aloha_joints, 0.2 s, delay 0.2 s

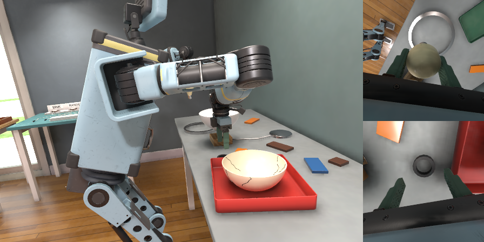R joints 117 28 -113 118 -96 70 -83, 388 -94 82, 1 1 -100, -12 -99 -1, 76. L joints 133 77 -96 117 -79 101 -37, 397 396 269, -1 0 -100, 98 22 -1, 55. Torso joints 445. Base. Camera 26 -936 438, 21 94 -26, 96 -25 -10
[2.324, 1.342, -1.682, 2.034, -1.377, 1.760, -0.641, 0.50, 2.050, 0.485, -1.968, 2.065, -1.678, 1.215, -1.443, 0.69, 0.445, 0.000, 0.000, 0.000]

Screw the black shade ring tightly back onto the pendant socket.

[2.324, 1.341, -1.682, 2.034, -1.376, 1.760, -0.640, 0.46, 2.036, 0.482, -1.975, 2.059, -1.697, 1.207, -1.437, 0.64, 0.445, 0.000, 0.000, 0.000]
